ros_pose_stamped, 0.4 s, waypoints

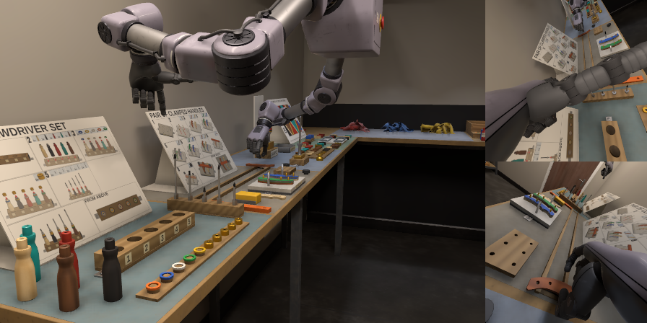R 397 -458 897, 0 1 -100, 14 99 1, 18, tips 15 24 108, 23 69 110, 5 44 74, -11 40 66, -27 38 59. L 390 329 1122, -9 15 -99, -49 85 17, 76, tips 122 -1 32, 30 -143 97, 5 -40 64, -11 -38 59, -27 -36 55. Base. Camera -178 1192 1196, 36 -91 -18, -93 -37 0
right_pose: {position: {x: 0.3970, y: -0.4582, z: 0.8972}, orientation: {x: 0.069, y: 0.998, z: 0.005, w: 0.000}}
right_gripper: {position: 0.0180}
right_thumb: {thumb_x: 0.0151, thumb_y: 0.0237, thumb_z: 0.1083}
right_index: {index_x: 0.0229, index_y: 0.0694, index_z: 0.1098}
right_middle: {middle_x: 0.0050, middle_y: 0.0439, middle_z: 0.0740}
right_ring: {ring_x: -0.0113, ring_y: 0.0400, ring_z: 0.0658}
right_little: {little_x: -0.0270, little_y: 0.0375, little_z: 0.0591}
left_pose: {position: {x: 0.3903, y: 0.3292, z: 1.1223}, orientation: {x: 0.257, y: -0.963, z: -0.083, w: 0.023}}
left_gripper: {position: 0.0759}
left_thumb: {thumb_x: 0.1220, thumb_y: -0.0007, thumb_z: 0.0318}
left_index: {index_x: 0.0303, index_y: -0.1429, index_z: 0.0971}
left_middle: {middle_x: 0.0050, middle_y: -0.0402, middle_z: 0.0637}
left_ring: {ring_x: -0.0112, ring_y: -0.0378, ring_z: 0.0590}
left_little: {little_x: -0.0267, little_y: -0.0356, little_z: 0.0547}
base: {forward: 0.0000, left: 0.0000, turn_left: 0.000}

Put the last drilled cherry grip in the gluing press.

right_pose: {position: {x: 0.3961, y: -0.4564, z: 0.8622}, orientation: {x: 0.068, y: 0.998, z: 0.000, w: 0.001}}
right_gripper: {position: 0.0188}
right_thumb: {thumb_x: 0.0151, thumb_y: 0.0234, thumb_z: 0.1082}
right_index: {index_x: 0.0232, index_y: 0.0693, index_z: 0.1091}
right_middle: {middle_x: 0.0050, middle_y: 0.0435, middle_z: 0.0736}
right_ring: {ring_x: -0.0114, ring_y: 0.0402, ring_z: 0.0658}
right_little: {little_x: -0.0275, little_y: 0.0383, little_z: 0.0588}
left_pose: {position: {x: 0.3902, y: 0.3293, z: 1.1224}, orientation: {x: 0.257, y: -0.963, z: -0.083, w: 0.024}}
left_gripper: {position: 0.0753}
left_thumb: {thumb_x: 0.1223, thumb_y: -0.0011, thumb_z: 0.0322}
left_index: {index_x: 0.0308, index_y: -0.1430, index_z: 0.0970}
left_middle: {middle_x: 0.0050, middle_y: -0.0399, middle_z: 0.0645}
left_ring: {ring_x: -0.0109, ring_y: -0.0371, ring_z: 0.0586}
left_little: {little_x: -0.0269, little_y: -0.0348, little_z: 0.0553}
base: {forward: -0.0002, left: 0.0003, turn_left: 0.000}
